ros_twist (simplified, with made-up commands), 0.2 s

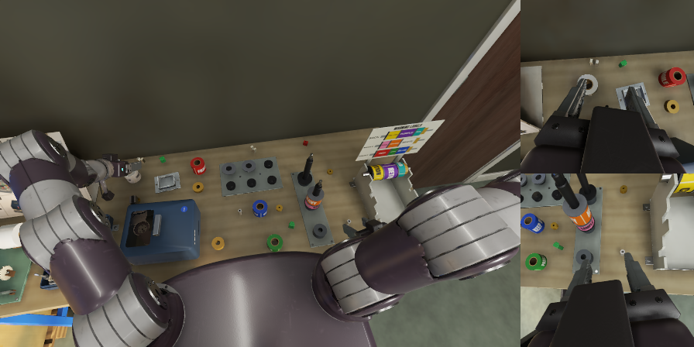R 242 -362 133, 65 11 -75, 17 -99 0, 59. L 601 382 142, 64 -18 -75, -27 -96 0, 71. Base. Camera 10 -12 902, 53 -9 -85, -16 -99 0

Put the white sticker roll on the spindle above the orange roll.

right_twist: {linear: {x: 0.000, y: 0.003, z: 0.001}, angular: {x: 0.00, y: 0.00, z: 0.00}}
right_gripper: {position: 0.059}
left_twist: {linear: {x: -0.018, y: 0.162, z: -0.049}, angular: {x: 0.00, y: 0.00, z: 0.00}}
left_gripper: {position: 0.071}
cmd_vel: {linear: {x: 0.000, y: 0.000}, angular: {z: 0.00}}
